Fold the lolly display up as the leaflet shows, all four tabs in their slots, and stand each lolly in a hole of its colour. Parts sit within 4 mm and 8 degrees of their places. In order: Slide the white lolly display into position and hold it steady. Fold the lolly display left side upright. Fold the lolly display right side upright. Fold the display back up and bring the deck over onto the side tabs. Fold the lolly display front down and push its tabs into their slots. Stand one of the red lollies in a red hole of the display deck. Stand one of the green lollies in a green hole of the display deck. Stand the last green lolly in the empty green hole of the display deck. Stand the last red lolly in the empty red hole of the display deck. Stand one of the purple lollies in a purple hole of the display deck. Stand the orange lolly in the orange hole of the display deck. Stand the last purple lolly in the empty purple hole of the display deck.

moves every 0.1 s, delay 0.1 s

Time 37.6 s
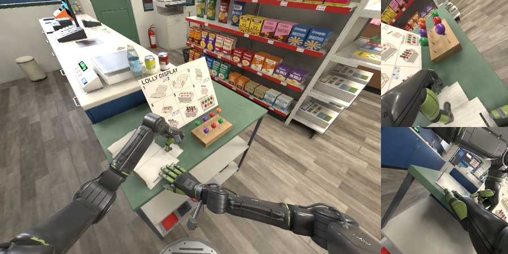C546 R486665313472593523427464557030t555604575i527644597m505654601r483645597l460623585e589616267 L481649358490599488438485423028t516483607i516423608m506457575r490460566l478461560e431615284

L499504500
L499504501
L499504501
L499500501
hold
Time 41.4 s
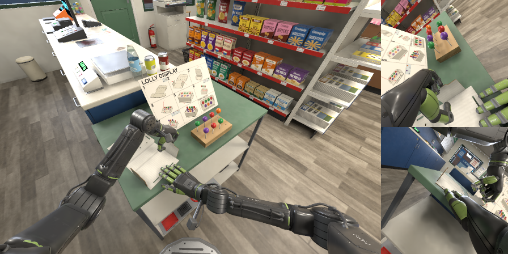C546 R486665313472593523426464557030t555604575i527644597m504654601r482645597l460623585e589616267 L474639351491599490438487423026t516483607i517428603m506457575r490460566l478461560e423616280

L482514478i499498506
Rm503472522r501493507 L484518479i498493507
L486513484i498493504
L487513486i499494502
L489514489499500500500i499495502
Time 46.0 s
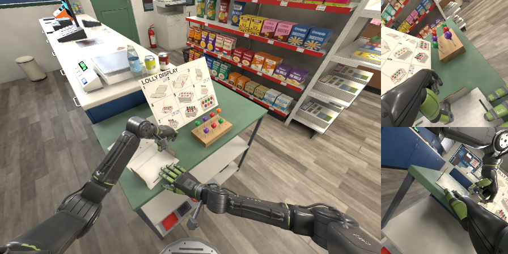C546 R486665313472593523427464557030t555604575i527644597m504654601r482645597l460623585e589616267 L474642356500600500437500422028t516483607i516423607m506457575r490460566l478461560e422618277

hold
hold
Rr500492508 L500501501
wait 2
L499500501
Rr500492509
hold
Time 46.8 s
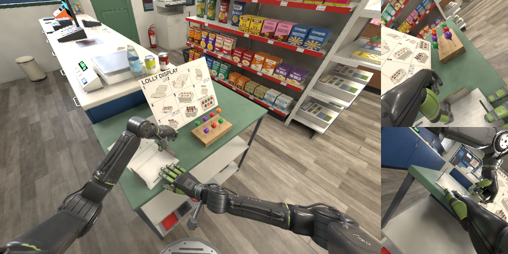C546 R486665313472593523427464557030t555604575i527643597m504654601r482645597l460623585e589616267 L475643356500600500437500422028t516483607i516423607m506457575r490460566l478461560e422618277

Rr500493508
hold
L500500502
hold
hold
L499501501
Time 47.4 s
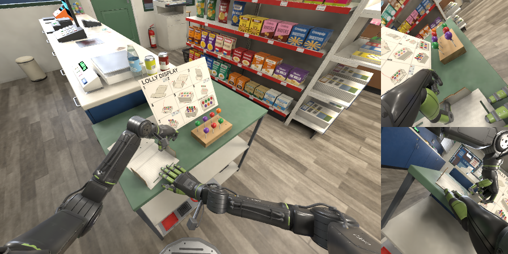C546 R486665313472593523427464557030t555604575i527643597m504654601r482645597l460623585e589616267 L475642356500600500437500422028t516483607i516423607m506457575r490460566l478461560e422618277

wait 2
L497489498
Rr500493507 L492477495500499500500
L476473491499496500500
Rm503472522 L458477488499493500500
Ri499488511 L447487491498488500500
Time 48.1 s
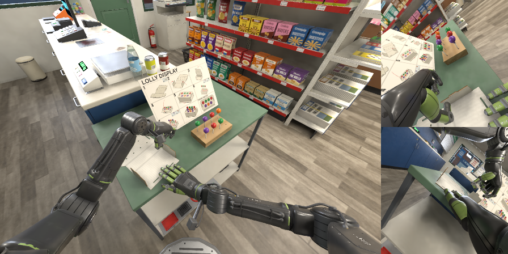C546 R486665313472593523427464557030t555604575i527643597m505654601r482645597l460623585e589616267 L470635353500600500439500421028t516483607i516423607m506457575r490460566l478461560e418617277

L442497497497483501500e478499484
L443503505496478501500
L448506510496475501500
L454508514496473501500
L460510515496473501500
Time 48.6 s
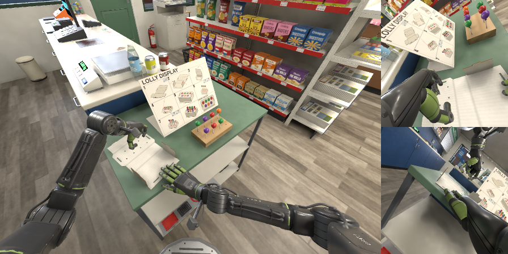C546 R486665313472593523427464557030t555604575i527643597m504654601r482645597l460623585e589616267 L441632353500600495470495405028t516483607i516423607m506457575r490460566l478461560e408616270

L463510517496473501500
L464510517496473501500
L464510517496473500500
L464514516497474500500
L468526515497479501500
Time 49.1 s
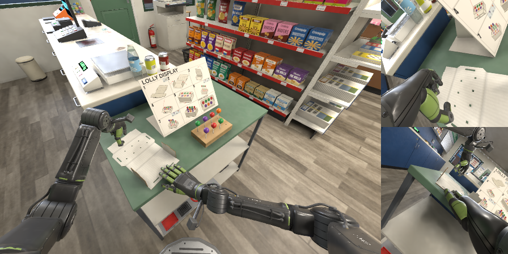C546 R486665313472593523427464557030t555604575i527643597m504654601r482645597l460623585e589616267 L420638361504599488520487403028t516483607i516423607m506457575r490460566l478461560e409614274

L475535513498485501500
L486525508499492501500
Ri500489512 L495510503
hold
hold
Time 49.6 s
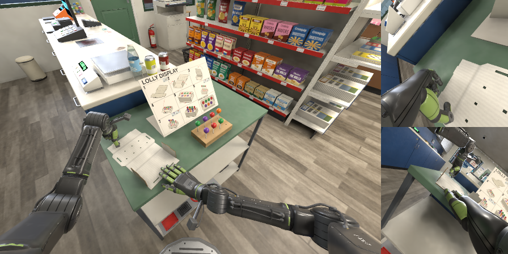C546 R486665313472593523427464557030t555604575i527643597m504654601r482645597l460623585e590616267 L409649366507599486543484411028t516483607i516423607m506457575r490460566l478461560e411613277

Ri499487513 L500501501500500500500
Ri499485514 L500501501
hold
Ri499486513
Ri500487512
Ri500488511
hold
Ri500490509 L501502500
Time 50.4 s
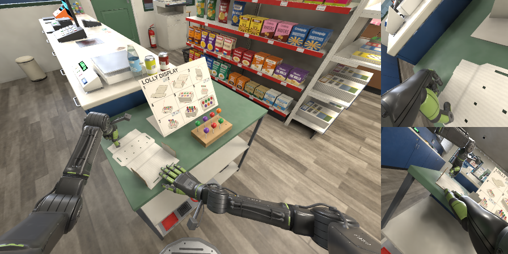C546 R486665313472593523427464557030t555604575i527643597m504654602r482645597l460623585e590616267 L410649366507599486543484411028t516483607i516423607m506457575r490460566l478461560e411613277

Ri500489510 L502504500
L501504500
L500504500
L500505501
L500505501
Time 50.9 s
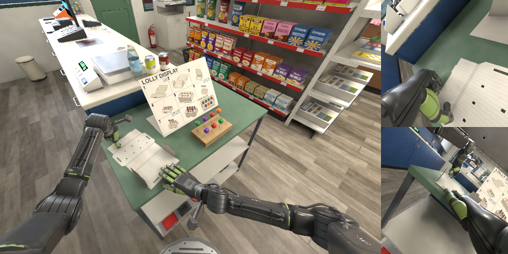C546 R486665313472593523427464557030t555604575i527643597m504654601r482645597l460623585e589616267 L410651365507599486543484411028t516483607i516423607m506457575r490460566l478461560e412614276

L500504501
L500500501
Ri499490510 Li500499501
hold
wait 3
L502501499
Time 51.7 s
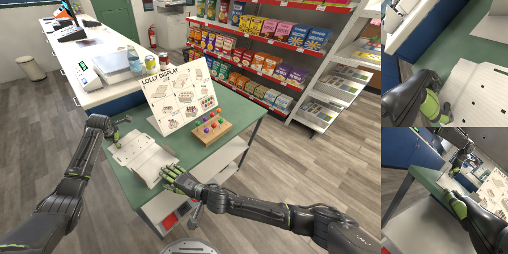C546 R486665313472593523427464557030t555604575i527644597m504654601r482645597l460623585e589616267 L410651366507599486543484411028t516483607i516423607m506457575r490460566l478461560e412614276

L503501498
Ri500489511 L504501498
L504501498
hold
hold
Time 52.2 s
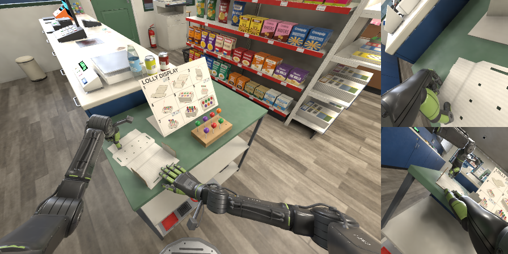C546 R486665313472593523427464557030t555604575i527644597m504654601r482645597l460623585e590616267 L412651364507599486543485411030t516483607i516421608m506457575r490460566l478461560e412615275

hold
L502502499i500503500
L503501499
L503500499i500504500
L503499500i501505499
L502496500i501506499
L502492500i501507498
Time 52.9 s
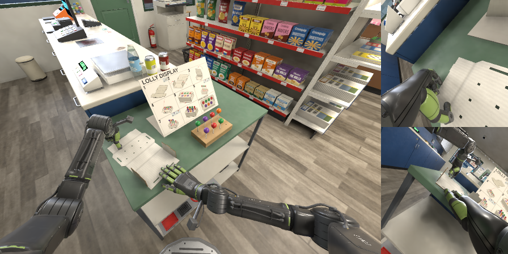C546 R486665313472593523427464557030t555604575i527643597m504654601r482645597l460623585e590616267 L412650364507599486544485411030t516483607i515420609m506457575r490460566l478461560e412615275

L503489500i501508498
Ri499489511r500493508 L503486499
L504482498i501509497
L506480497
Rr500494506 L508477496i502510497
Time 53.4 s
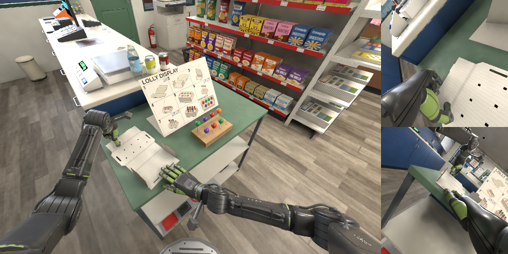C546 R487665313472593523427463557030t555604575i527644597m504654601r482645597l460623585e590616267 L412644364507599486544485411030t516483607i515420608m506457575r490460566l478461560e411614276

L510475494
L513473492i502510497
Rr501493507 L515474491i502511497
L507491496
L497510504
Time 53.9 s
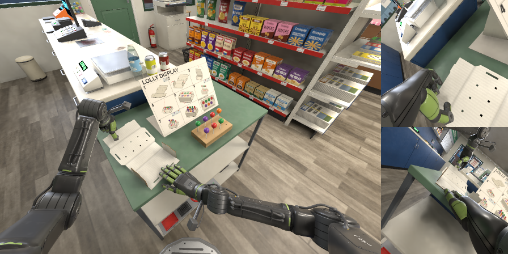C546 R487665313472593523427463557030t555604575i527644597m504654601r482645597l460623585e590616267 L416629361507599487544485412029t516483607i516422607m506457575r490460566l478461560e411612278

L492521508
L491524508i501505500
Ri500489511 L492527507
L493528506i500502501
L495527504i500500501
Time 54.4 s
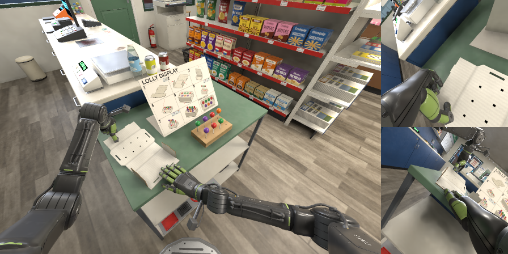C546 R486665313472593523427464557030t555604575i527644597m504654601r483645597l460623585e590616267 L412638364507599486543484411026t516483607i517429606m506457575r490460566l478461560e411612278

Rr500493508 L497524503i499499501
L498514502i499499501
L499505501i499499501
Rr500494507 Li499498500
Rr500494506
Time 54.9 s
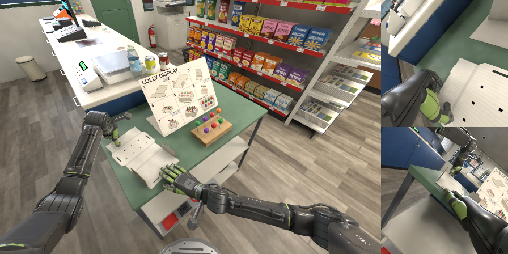C546 R486665313472593523427464557030t555604575i527644597m505654601r482645597l460623585e590616267 L411647365507599486543484411027t516483607i516427608m506457575r490460566l478461560e412614277

Rr500493507 Li500498500
Li500498500
Ri499488511r500493506
Rr500493507
L500501500
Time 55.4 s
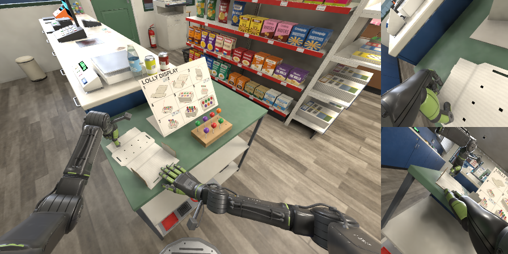C546 R486665313472593523427464557030t555604575i527644597m505654601r482645597l460623585e589616267 L411648365507599486543484411028t516483607i516424608m506457575r490460566l478461560e412614277

Rr500492508 L501506499
Rr500493507 L503511498
L506509497
Rm502473522 L508504496501500501500
Ri499489511r500493508 L508502495507500503500
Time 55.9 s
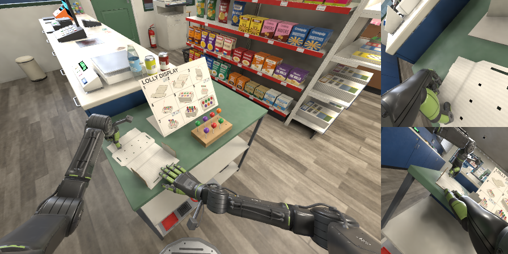C546 R486665313472593523427464557030t555604575i527643597m504654601r482645597l460623585e590616267 L412650364507599486544485411030t516483607i516421608m506457575r490460566l478461560e412615275

L507501496513500506500i501505499
L506499496515501507500i501508499
Rm503472522r500492508 L507499497515501508500i501510498
Rr500493507 L508499497516501508500i502511498
L508499497516502508500i502513497
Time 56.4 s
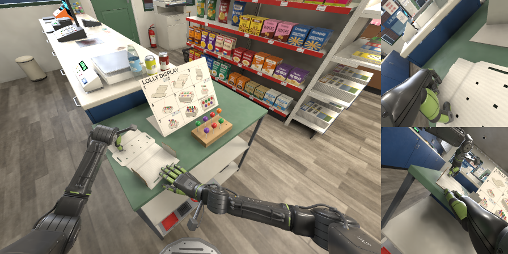C546 R487665313472593523427464557030t555604575i526644597m504654601r482645597l460623585e590616267 L413649364494599511545512412031t515482607i515416609m506457575r490460566l478461560e413622262

R505524497m503472522r501492507 L509500496516502508500t501501500i502513497
Ri500488511 L511500496517501508500i502514496
L513500494517501508500i503515496
Rm503472522r501491509 L515498493514502507500t501499500i501509499m500500499r500500499l501500499
Ri500489511 L513492493501504501500t501496499m500500497r500500498l501500498e494499492
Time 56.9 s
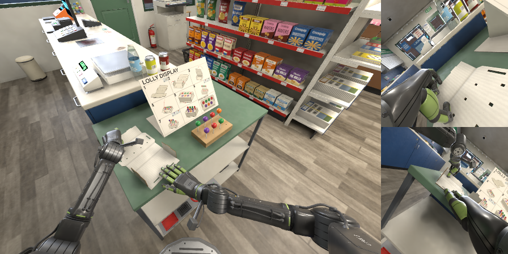C546 R487665313472593523427463557030t555604575i526643597m504654602r482644597l460623585e590616267 L414647363481591537541542419031t515482607i515417609m506457575r490460566l478461560e415627252

L510486494488507494500r500500497l501500497
L507482496481509492500m500500497r500500497
L506480496479510492500i501508498m500500497r500500497l500500497
L506480496480511493500t500499500i501508498m500500497r500500497
Rm503472522 L505480495480513494500t500498500m500500497l500499498
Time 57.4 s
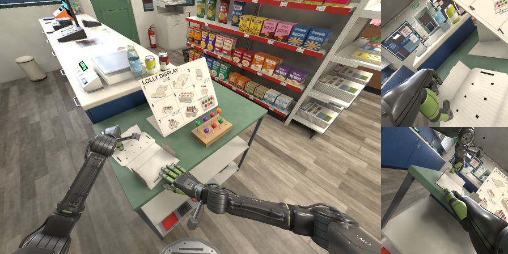C546 R486665313472593523427464557030t555604575i527643597m504654602r482644598l460623585e590616267 L418639359491597522534524409026t516479606i515419609m506456571r490460563l479461557e408621257

L505481495480514495500t500505501i501504498m500500505r500499504l500500503
L505481495481515496500t500505501r500499504l500499503
Rm503472522r501492509 L505482494482516497500i501504499
Ri500489510 L505483494483518498500i501504499r500500502l500500502
L504484494485519499500i501505499l500501501
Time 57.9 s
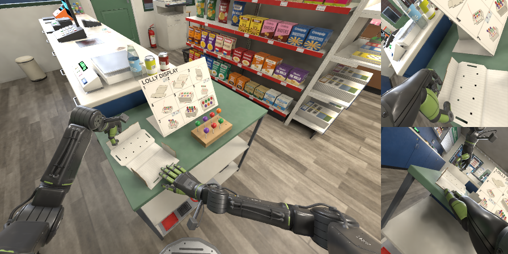C546 R486665313472593523427464557030t555604575i527643597m504654602r483645598l460623585e590616267 L420628355500599486507486401029t516483607i516421608m506457574r490459565l478460558e402609274

Rr500493508 L505485495487520500500i501505499
L505486495488520501500
Rr500493507 L505487495489520501500i501504500
Ri499489511r500493508 L505489495491521500500e494481513
L505491496492522499500e488477510
